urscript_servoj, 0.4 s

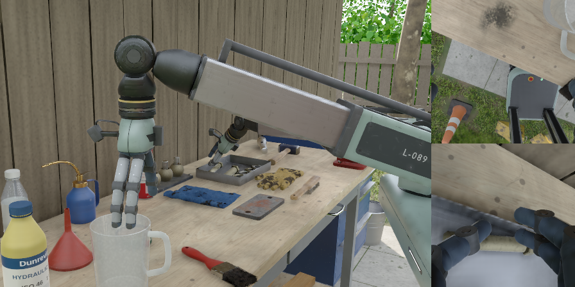R joints 41 85 272 3 -41 45, 705 -726 56, 55 -43 -72, -9 -89 46, 22, tips 0 -20 145, 12 19 147, -12 19 146. L joints 14 109 227 0 -109 76, 645 316 260, 0 0 -100, 0 -100 0, 126, tips 0 75 145, 12 -74 147, -12 -74 147. Torso joints 687. Camera 395 1030 540, 16 -96 -23, -99 -17 2
servoj([0.7136, 1.4770, 0.272, 0.0544, -0.7088, 0.7773]) # right
rq_move(210) # right
set_thumb([0.000, -0.020, 0.145]) # right
set_index([0.012, 0.019, 0.147]) # right
set_middle([-0.012, 0.019, 0.146]) # right
servoj([0.2407, 1.8985, 0.227, -0.0006, -1.8983, 1.3299]) # left
rq_move(0) # left
set_thumb([0.000, 0.075, 0.145]) # left
set_index([0.012, -0.074, 0.147]) # left
set_middle([-0.012, -0.074, 0.147]) # left
set_torso([0.687])

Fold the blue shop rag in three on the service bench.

servoj([0.7145, 1.4519, 0.273, 0.0571, -0.6839, 0.7733]) # right
set_thumb([0.000, -0.021, 0.145]) # right
